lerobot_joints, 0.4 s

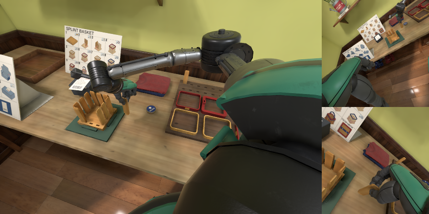R joints 87 51 -95 113 50 -103 121, 474 -240 163, 1 -1 -100, 50 -87 2, 3, tips 15 37 124, 24 56 125, 7 55 126, -10 42 56, -22 42 51. L joints -14 94 58 87 119 -103 -37, 361 457 487, 0 1 -100, -66 75 1, 96, tips 15 12 123, 21 -106 124, 4 -106 125, -13 -107 122, -28 -104 102. Torso joints 311. Base. Head -44 45. Camera 85 -57 567, 47 -49 -73, -69 -72 4
{"right_j1.pos": 86.8, "right_j2.pos": 51.0, "right_j3.pos": -95.3, "right_j4.pos": 113.1, "right_j5.pos": 50.0, "right_j6.pos": -102.7, "right_j7.pos": 121.4, "right_grip.pos": 3, "right_thumb_x.pos": 15.3, "right_thumb_y.pos": 37.1, "right_thumb_z.pos": 124.3, "right_index_x.pos": 23.6, "right_index_y.pos": 55.7, "right_index_z.pos": 125.0, "right_middle_x.pos": 7.2, "right_middle_y.pos": 54.5, "right_middle_z.pos": 125.7, "right_ring_x.pos": -9.9, "right_ring_y.pos": 42.3, "right_ring_z.pos": 56.2, "right_little_x.pos": -21.9, "right_little_y.pos": 42.3, "right_little_z.pos": 51.0, "left_j1.pos": -13.8, "left_j2.pos": 93.6, "left_j3.pos": 57.8, "left_j4.pos": 86.6, "left_j5.pos": 118.9, "left_j6.pos": -103.1, "left_j7.pos": -36.6, "left_grip.pos": 100, "left_thumb_x.pos": 15.0, "left_thumb_y.pos": 12.0, "left_thumb_z.pos": 123.1, "left_index_x.pos": 21.1, "left_index_y.pos": -105.7, "left_index_z.pos": 124.2, "left_middle_x.pos": 4.0, "left_middle_y.pos": -106.2, "left_middle_z.pos": 125.3, "left_ring_x.pos": -12.5, "left_ring_y.pos": -106.9, "left_ring_z.pos": 121.5, "left_little_x.pos": -28.1, "left_little_y.pos": -104.4, "left_little_z.pos": 102.2, "t1.pos": 311.2, "forward.pos": 0.0, "left.pos": 0.0, "turn_left.pos": 0.0, "pan.pos": -43.8, "tilt.pos": 44.6}

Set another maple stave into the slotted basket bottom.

{"right_j1.pos": 86.0, "right_j2.pos": 32.0, "right_j3.pos": -93.9, "right_j4.pos": 101.3, "right_j5.pos": 52.6, "right_j6.pos": -107.7, "right_j7.pos": 126.9, "right_grip.pos": 0, "right_thumb_x.pos": 16.8, "right_thumb_y.pos": 54.5, "right_thumb_z.pos": 117.4, "right_index_x.pos": 21.6, "right_index_y.pos": 48.3, "right_index_z.pos": 122.2, "right_middle_x.pos": 5.8, "right_middle_y.pos": 44.6, "right_middle_z.pos": 120.8, "right_ring_x.pos": -10.4, "right_ring_y.pos": 41.8, "right_ring_z.pos": 56.8, "right_little_x.pos": -21.6, "right_little_y.pos": 42.3, "right_little_z.pos": 50.8, "left_j1.pos": -13.8, "left_j2.pos": 93.6, "left_j3.pos": 57.8, "left_j4.pos": 86.5, "left_j5.pos": 119.0, "left_j6.pos": -103.1, "left_j7.pos": -36.6, "left_grip.pos": 100, "left_thumb_x.pos": 15.0, "left_thumb_y.pos": 12.0, "left_thumb_z.pos": 123.1, "left_index_x.pos": 21.1, "left_index_y.pos": -105.7, "left_index_z.pos": 124.2, "left_middle_x.pos": 4.0, "left_middle_y.pos": -106.2, "left_middle_z.pos": 125.3, "left_ring_x.pos": -12.5, "left_ring_y.pos": -106.9, "left_ring_z.pos": 121.5, "left_little_x.pos": -28.1, "left_little_y.pos": -104.4, "left_little_z.pos": 102.2, "t1.pos": 310.9, "forward.pos": 0.0, "left.pos": 0.1, "turn_left.pos": 0.0, "pan.pos": -43.8, "tilt.pos": 44.6}
